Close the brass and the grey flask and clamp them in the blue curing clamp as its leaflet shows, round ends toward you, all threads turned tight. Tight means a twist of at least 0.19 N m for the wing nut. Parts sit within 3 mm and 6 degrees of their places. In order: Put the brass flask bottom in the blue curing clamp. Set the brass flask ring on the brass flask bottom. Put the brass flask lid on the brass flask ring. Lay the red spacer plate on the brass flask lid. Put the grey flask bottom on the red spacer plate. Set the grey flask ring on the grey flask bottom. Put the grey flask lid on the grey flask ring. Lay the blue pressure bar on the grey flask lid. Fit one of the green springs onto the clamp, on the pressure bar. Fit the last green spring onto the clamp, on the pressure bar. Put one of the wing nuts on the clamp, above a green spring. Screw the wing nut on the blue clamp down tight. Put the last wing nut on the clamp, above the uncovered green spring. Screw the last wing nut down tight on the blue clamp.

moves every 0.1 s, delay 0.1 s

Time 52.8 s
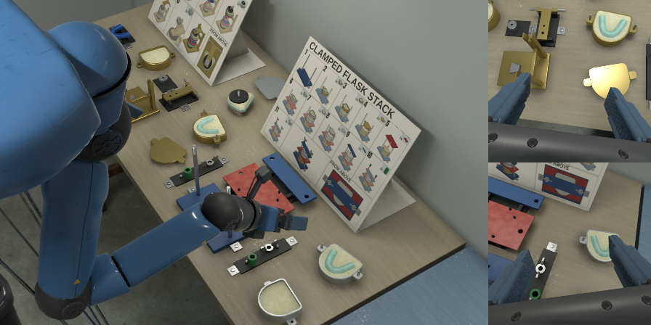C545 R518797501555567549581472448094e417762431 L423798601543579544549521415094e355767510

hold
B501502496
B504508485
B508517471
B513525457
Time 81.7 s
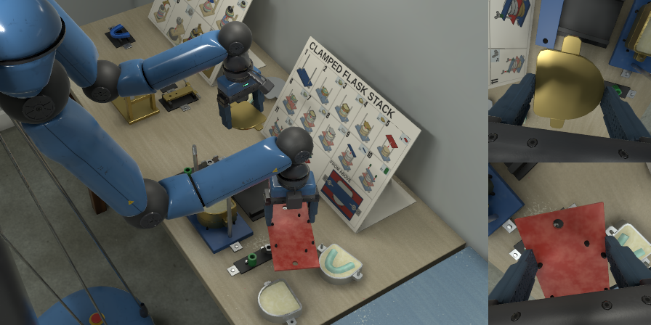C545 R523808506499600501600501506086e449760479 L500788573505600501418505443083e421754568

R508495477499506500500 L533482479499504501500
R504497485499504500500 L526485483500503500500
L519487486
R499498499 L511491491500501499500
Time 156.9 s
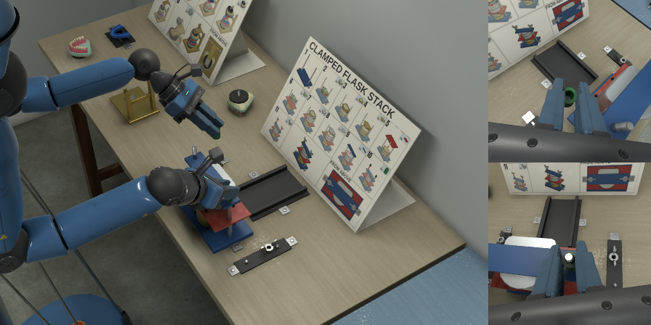C545 R489795520553565555573499431019e387756451 L481792566572565474467500406018e362758559

R499503500
hold
hold
R500501500500500500500
hold
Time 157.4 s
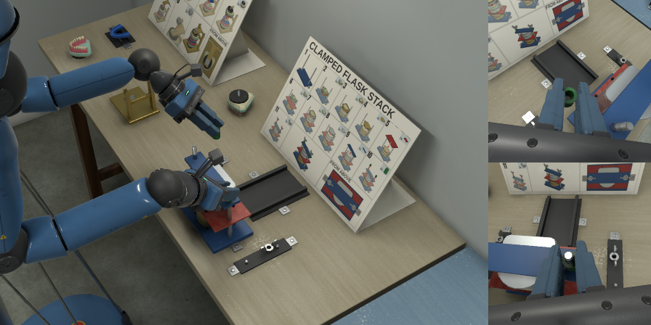C545 R489795520553564555573499431019e387756451 L481792566572565474467500406018e362758559

hold
R500501500500500500540
R500501500500500500540
R500501500500500500540
R500501500500500500540
R500501500500500500540
R500500500500500500529
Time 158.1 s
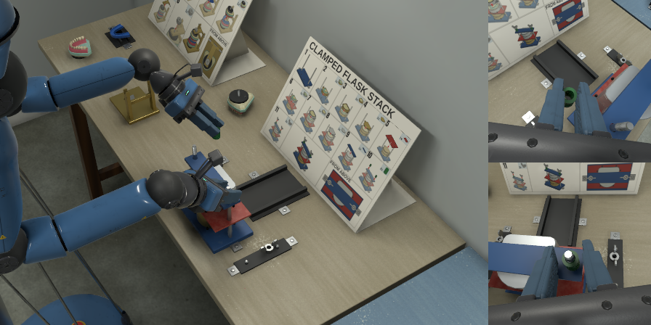C545 R489796520553564555573499431047e386756451 L481792566572565474467500406018e362758559

hold
hold
R500493500 L498496497500499500500
R500481500 L493488491
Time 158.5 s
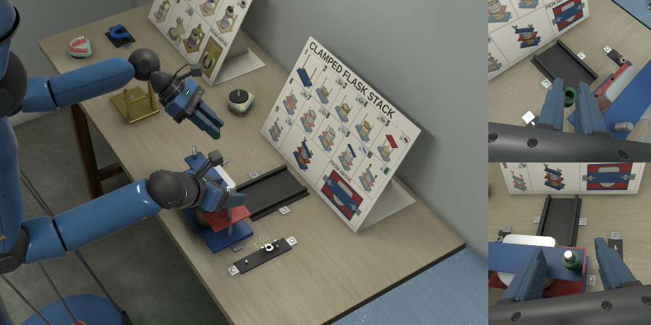C545 R489795520553564555573499431062e386756451 L481791565572565475467500406018e361758559

R501470500497496497500 L488481485500498501500
R503462500490489492500 L485476480500496501500
R505464500483482486500 L483476478500495500500
R506478500477474481500 L483482478500495499500
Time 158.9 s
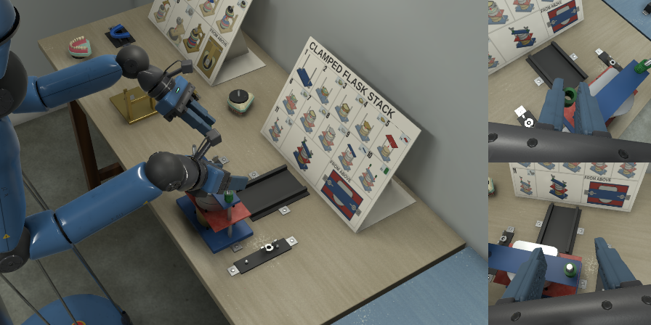C545 R490780520552566554581481445062e390757453 L474782557573565479472500404018e354758557

R508490499473468478500 L485493481500496499500
R509496499472467477500 L489504487
R509499499472466478500 L493509492499499500500
R508501498472465479500 L497506497
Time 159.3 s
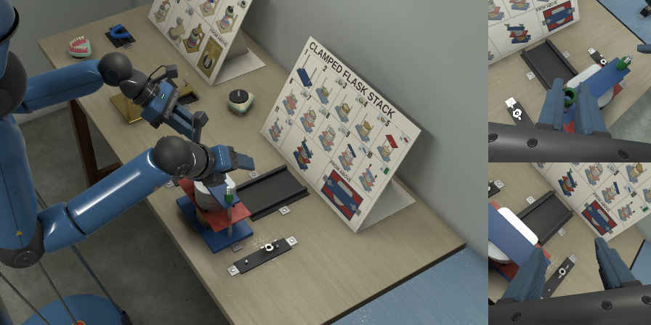C545 R494777519549571551581441505062e396758456 L469782551574565482477500403018e347757558

R508502498472465480500
R508504498472464480500
R508508497473463482500
R508513496473463483500
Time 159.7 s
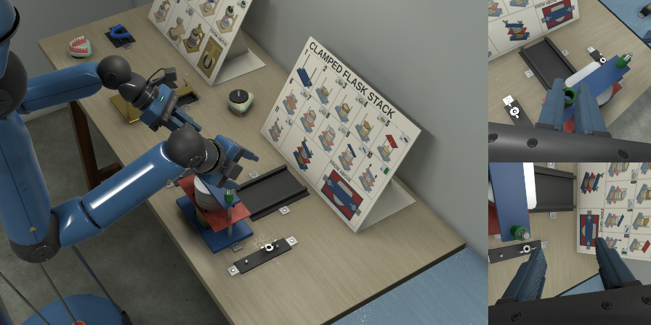C545 R497779518544577545541438567062e402758459 L469782551574565482477500403018e346757558

R508514496473462484500
R508515496473461486500
R508516496474461488500
R508516496475460490500
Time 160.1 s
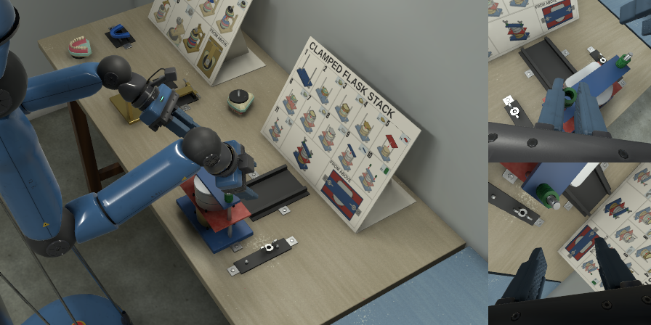C545 R501786516538585536480469593062e409758462 L469782551574565482477500403018e346757558

R508516495476459491500
R507516495477458493500
R507519495478457495500
R508523495479457497500
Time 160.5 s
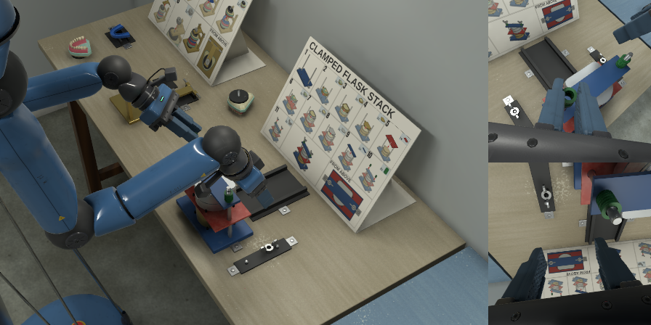C545 R505794514527593526425504566062e418756466 L469782551574565482477500403018e347757558

R508526494480456499500
R507528494482456501500
R506529494484457502500
R506527494487460503500
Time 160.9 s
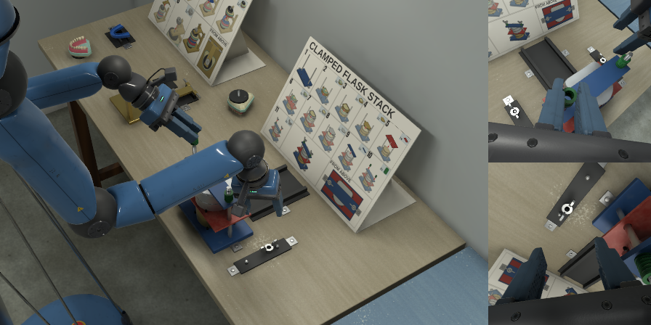C545 R508807512513598512401513502062e428754471 L469782551574565482477500403018e346757558

R505524495489464504500
R504521496491469505500
R503519497494475504500
R503515497496480503500
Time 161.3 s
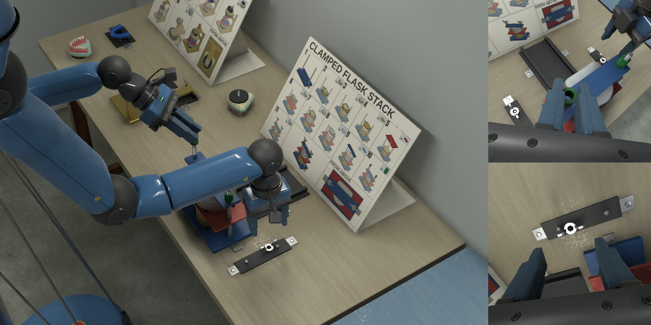C545 R510817510503600503411504455062e436750475 L469782551574565482477500403018e346757558

R502510497497486502500
R501504499498494501500
hold
hold
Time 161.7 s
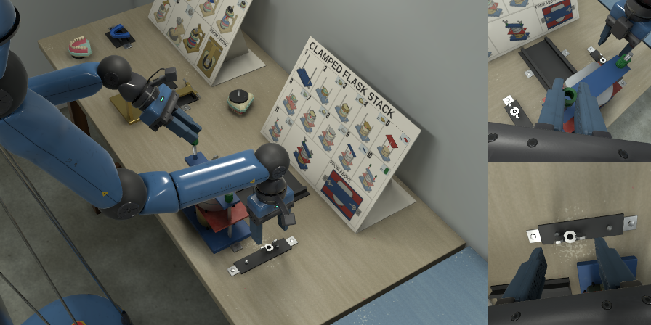C545 R510820509500600500417500444062e439749476 L469782551574565482477500403018e347757558

hold
L499501500
L499503500500500499500
L499505500
L499505500
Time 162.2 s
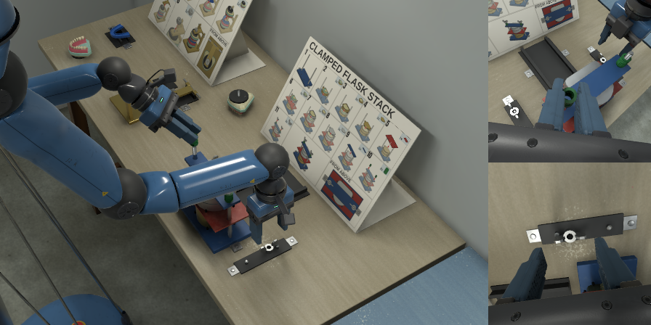C545 R510820509500600500417500444062e439749476 L469784551575564482477500403018e346757558

L499505500
L500504500
L500504500
L500505500
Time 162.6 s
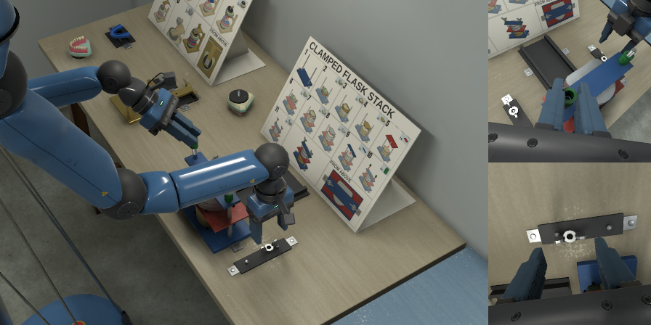C545 R510820509500600500417500444062e439749476 L469786551575564482477500403018e345757558

L500506500
L500505500
L500505500
L499505500
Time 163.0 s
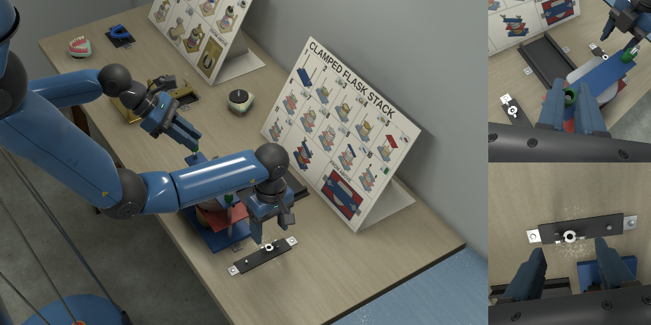C545 R510820509500600500417500444062e439749476 L469788551575564482477500403018e345757558

L499505500
L500505500
L500505500
L500504500
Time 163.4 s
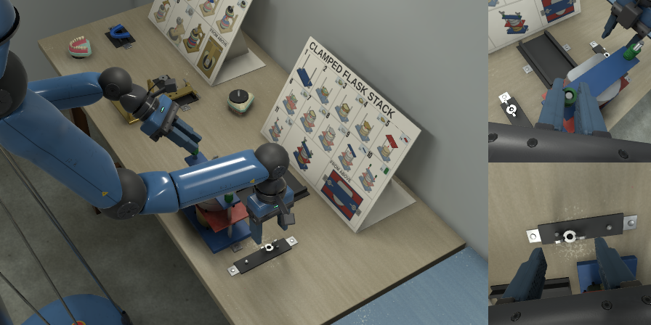C545 R510820509500600500417500444062e439749476 L469791551575564482477500403018e345757558

L500504499
L500504499
L499504500
L499504500
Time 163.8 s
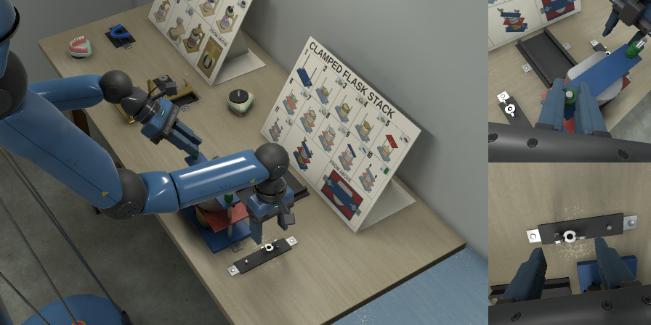C545 R510820509500600500417500444062e439749476 L469793551575564482477500403018e345757558

L500505500
L500505500
L500505500
hold
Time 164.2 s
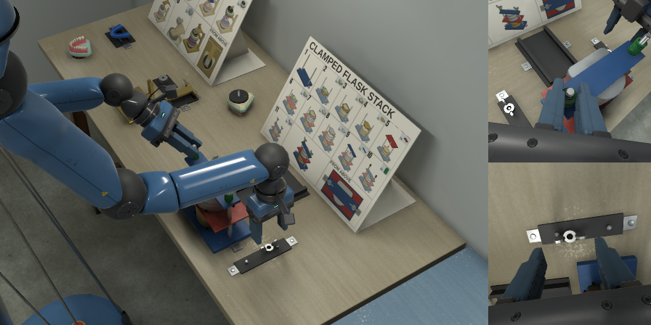C545 R510820509500600500417500444062e439749476 L469795551575564482477500403018e345757558

L500501500
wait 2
L500502500500500500540
L500502500500500500540
L499501500500500501540
L500501500500500501540
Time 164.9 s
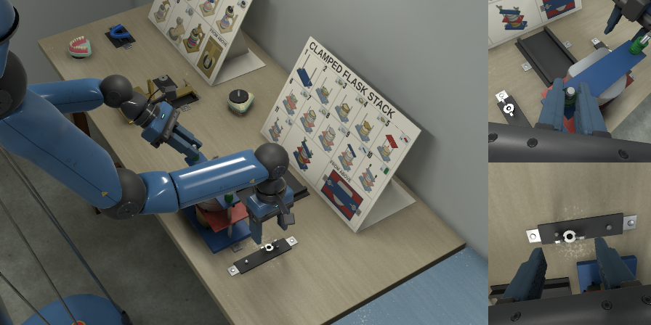C545 R510820509500600500417500444062e439749476 L469795551575564482477500403019e345757558

L501500500500500500536
L500500500
hold
hold
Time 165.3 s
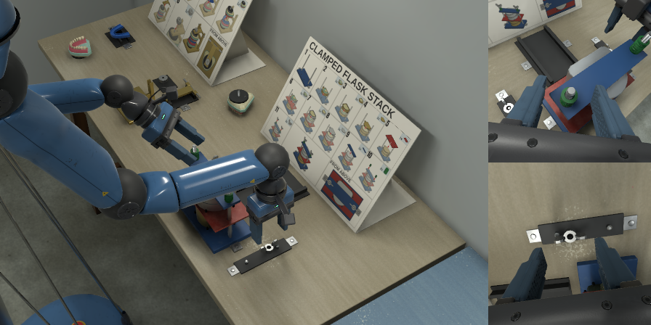C545 R510820509500600500417500444062e439749476 L469795551575564482477500403058e345757558

hold
hold
L500495500
L500483500
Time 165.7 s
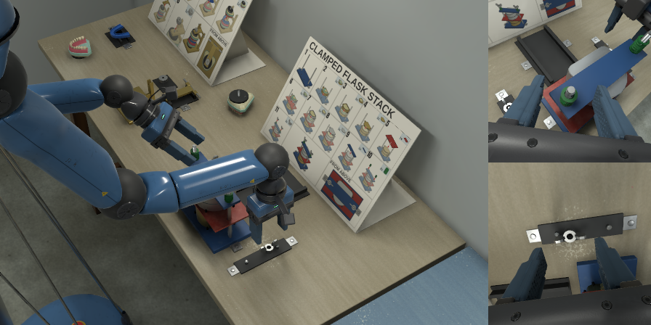C545 R510820509500600500417500444062e439749476 L469795551575564482477500403062e345757558

L501471502503502500500
L504464509510507502500
L507471518518512506500
L510497527524518512500
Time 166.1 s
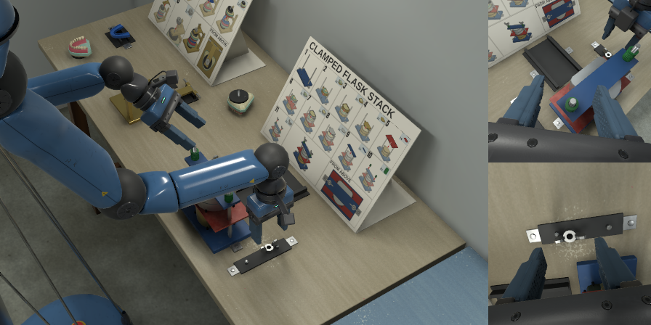C545 R510820509500600500417500444062e439749476 L470782555570570485467513407062e351758558

L510524533527521518500
L508543533523520523500
L504551530518518526500
L501549526513516526500
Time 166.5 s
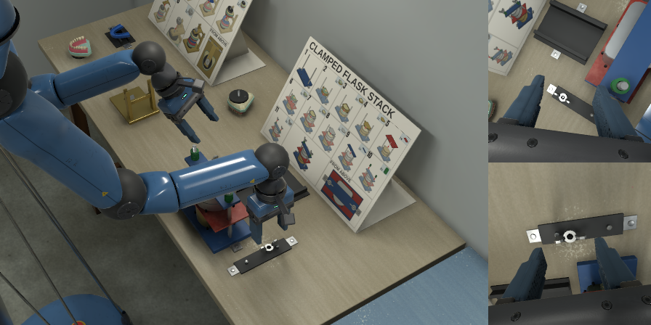C545 R510820509500600500417500444062e439749476 L474798569540592495434525429062e372757560

L499543522508514524500
L499537518505511521500
L499531514503508517500
L498524510502506513500
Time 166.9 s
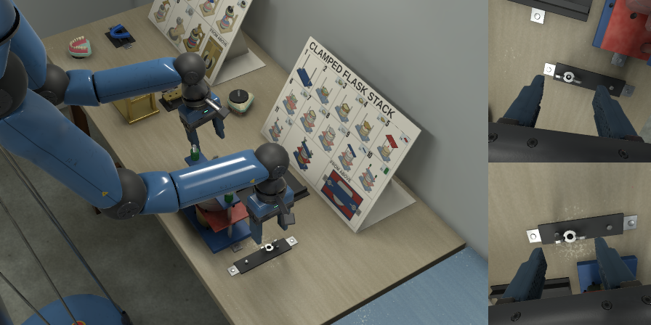C545 R510820509500600500417500444062e439749476 L473815577508600499417506444062e390753564

L498517507501504509500
L499508503
hold
hold
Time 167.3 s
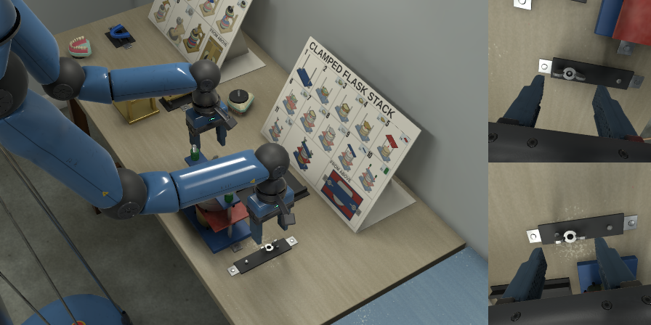C545 R510820509500600500417500444062e439749476 L473820579500600500415500447062e395751565

hold
hold
hold
L501500500
L501500500
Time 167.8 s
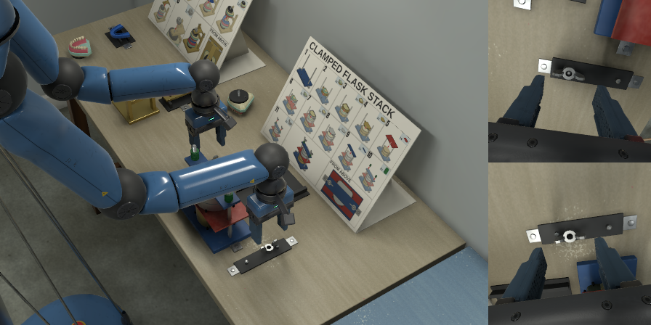C545 R510820509500600500417500444062e439749476 L473820579500600500415500447062e395751565

hold
hold
R500510500 L500511500
R500521499 L500521500
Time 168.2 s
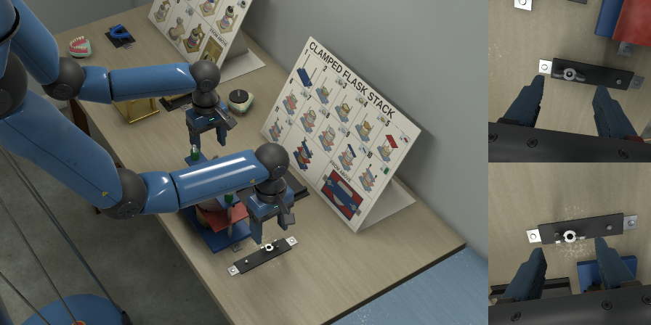C545 R510822509500600500417500444062e439749476 L473822579500600500415500447062e395751565

R500523500 L500523500
R500520500 L501520500
R500516500 L500516500
R499511500 L499511499
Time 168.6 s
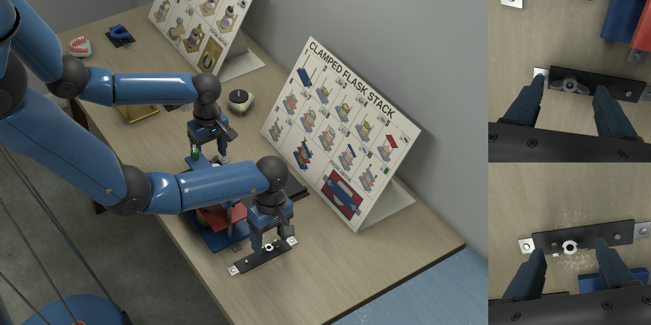C545 R510831509500600499417500444062e441747477 L474831579500600500415500447062e398750565

R499505500 L499506499
hold
hold
hold
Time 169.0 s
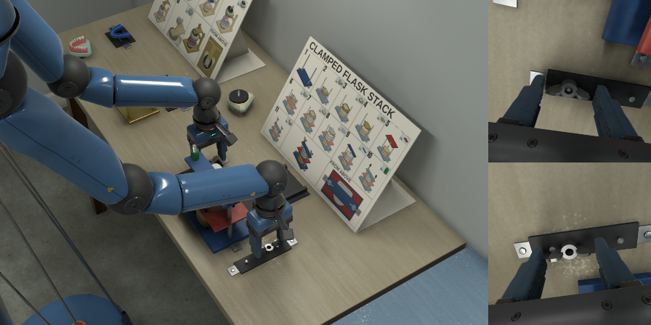C545 R510832509500600500417500444062e442747477 L473832579500600500415500447062e398750565

R500500500500500500477 L500500500500500500477
hold
L500499500
hold
hold
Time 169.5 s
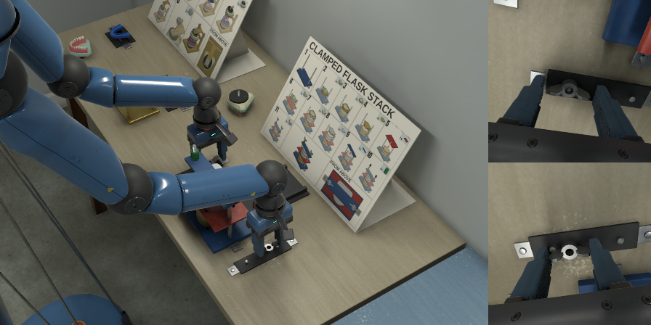C545 R510832509500600500417500444048e442747477 L473832579500600500415500447049e398750565

hold
R500497500 L500498500
R500486500 L500487500
R500473500500501500500 L500474500
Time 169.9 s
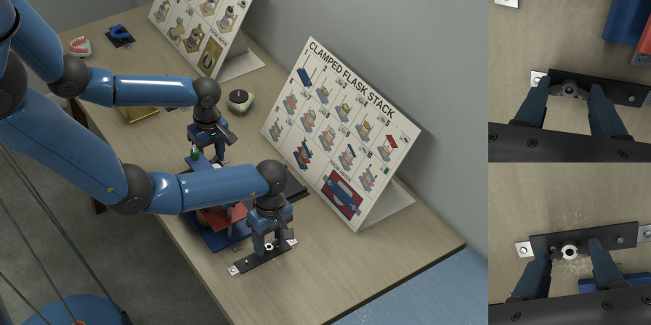C545 R510830509500600500417500444048e441748477 L474830579500600500415500447048e397750565

R501458503500506500500 L499463504500499500500
R502449508500514500500 L498457509500498500500
R505447517500530500500 L496461517500496501500
R508450525500544501500 L495471523500494501500
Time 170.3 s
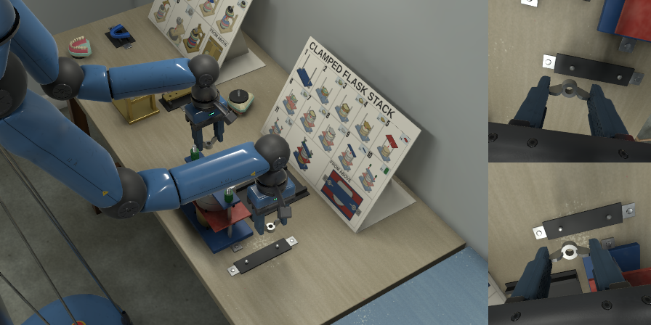C545 R511809513501600500406501466048e440748478 L472813583500600500417500445048e394751566

R509454530500550501500 L497481524500494500500
R508457531500551500500 L497488520500495500500
R507461529500549500500 L498494511500497500500
R506463527501545500500 L499498503
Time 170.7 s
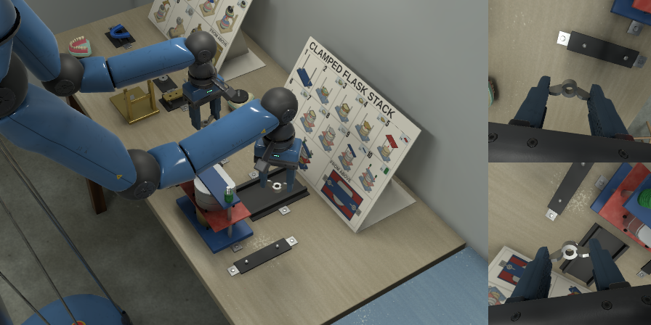C545 R515790526500600499409501540048e447742486 L471807591500600500421500439048e394751568

R504468523501539500500
R503474519500533501500
R502480515500525501500
R501484512500519500500
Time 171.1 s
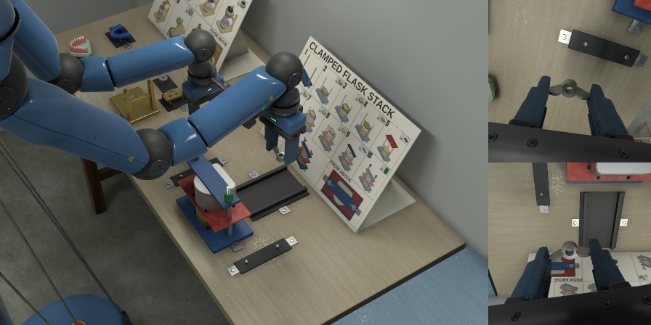C545 R517778535500600500440500580048e452736492 L471807591500600500421500439048e394751568

R501491506500511500500
hold
hold
hold
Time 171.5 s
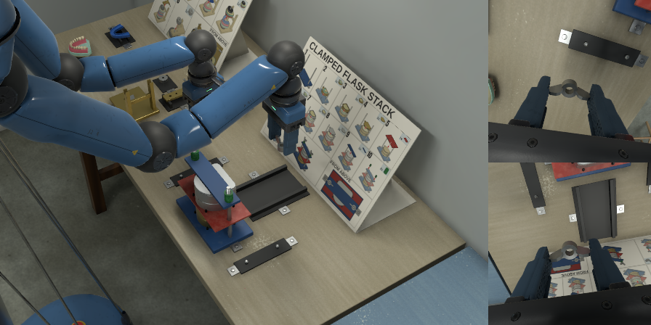C545 R517776537499600500448500585048e453735493 L471807591500600500421500439048e394751568

hold
B499500500
B491499500
R499500500 B477496500
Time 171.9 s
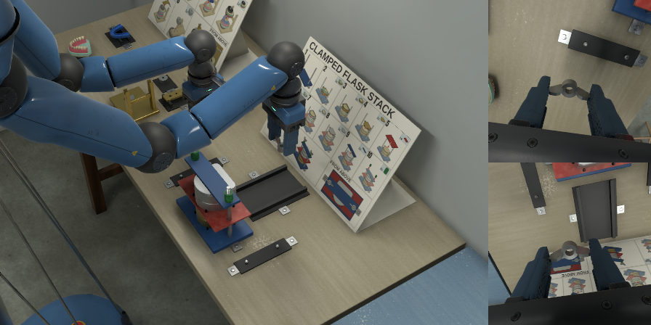C545 R517777536499600500448500585048e452735492 L471808591500600500421500439048e393751568

B462494500
B452492500
B447491500
B449492500
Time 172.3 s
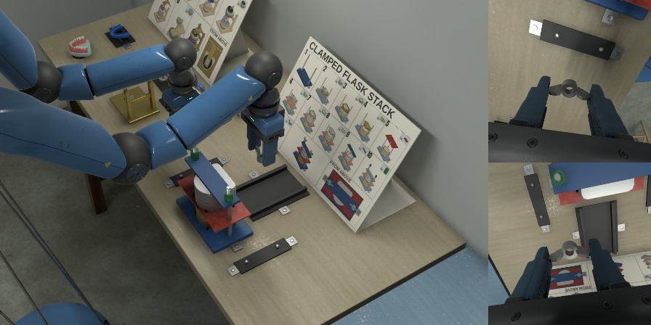C545 R499776525499600500448500585048e435735482 L453807580500600500421500439048e377751557

L500499500 B457493500
B471495500
B487498500
hold
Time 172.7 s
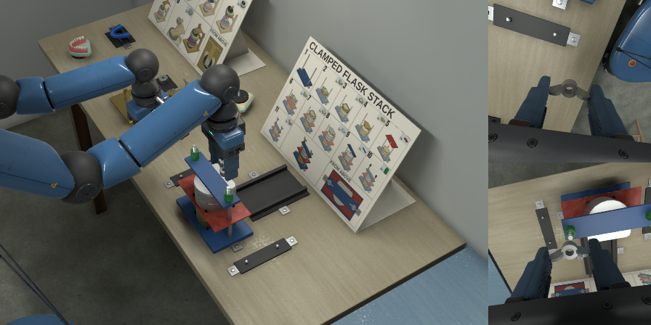C545 R485775517500600500448500585048e422735474 L440806572501600500421501439048e364751550

hold
hold
hold
hold
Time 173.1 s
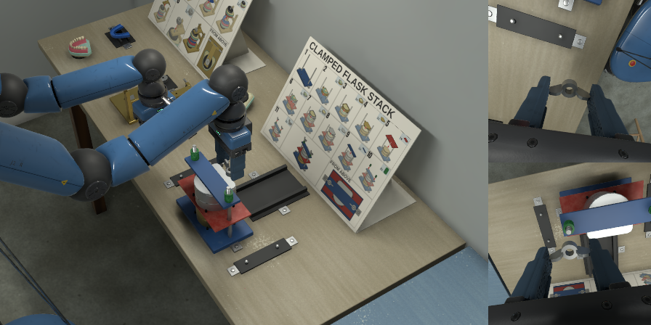C545 R489777519499600500448500585048e423735475 L443808574500600499421500439048e365751550

hold
hold
hold
hold
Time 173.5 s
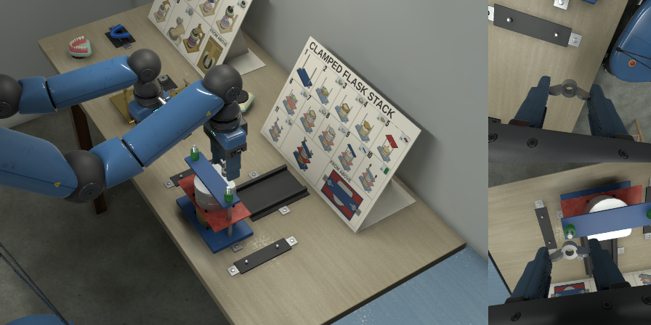C545 R487776518500600500448500585048e423735474 L441807573501600500421500439048e364751550

R502507501
R500511500
R499512499
R499511499
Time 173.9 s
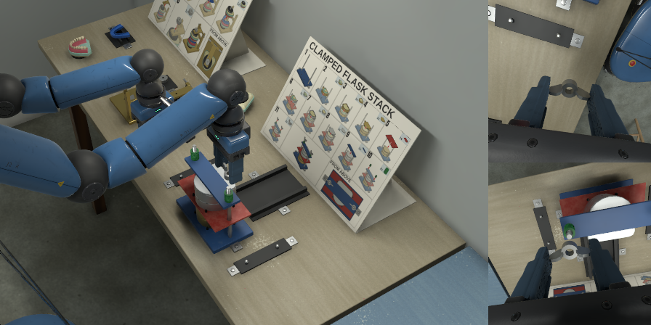C545 R488780518499600500448500585048e423735474 L442807573500600500421500439048e365751550

R499507500
hold
hold
hold
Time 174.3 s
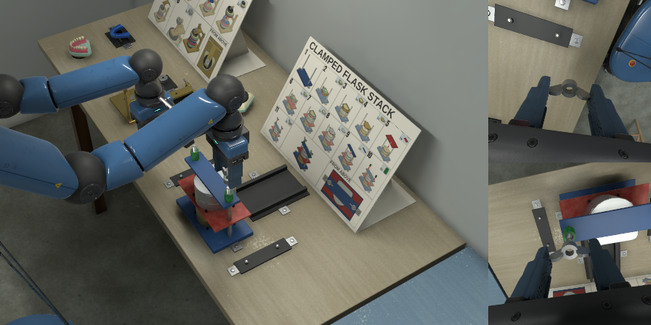C545 R488782518499600500448500585048e422736474 L442807573500600500421500439048e365751550

hold
R499501499
R499504499
R500506499
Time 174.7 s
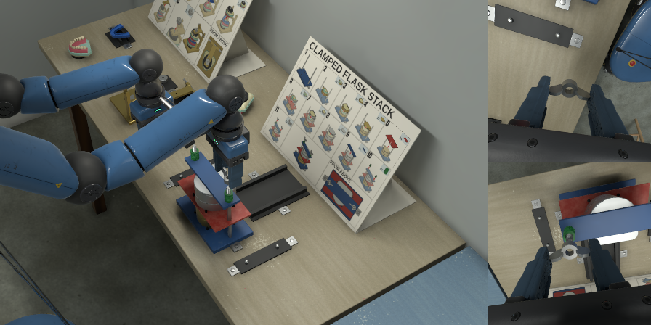C545 R487783518499600500448500585048e422736474 L442807573500600500421500439048e365751550

R500506500
R500505500
R500505500501499499500
R500505500
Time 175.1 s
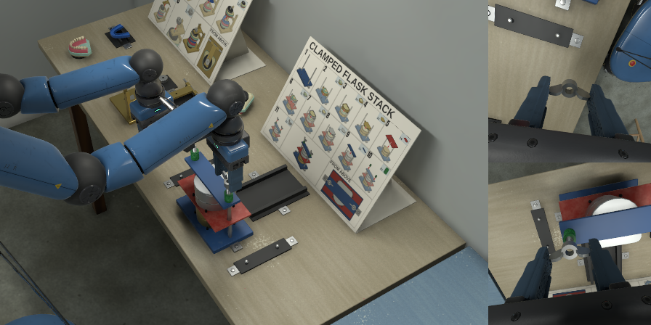C545 R488786518500600500447500585048e422736474 L442807573500600500421500439048e365751550

R499504500
R499504500
R500505500
R500505500
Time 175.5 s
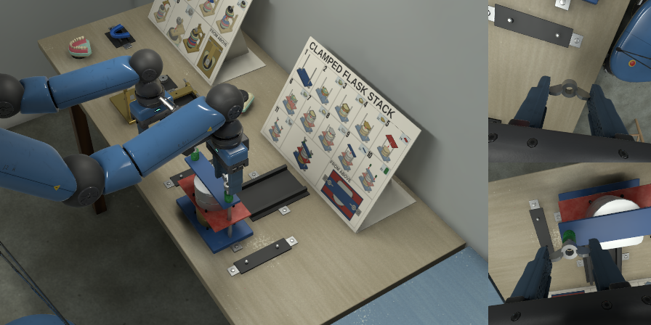C545 R487788518500600501447500585048e421737473 L442807573500600500421500439048e365751550

R500504500
R500503500
R500503500
R500502500500507500500
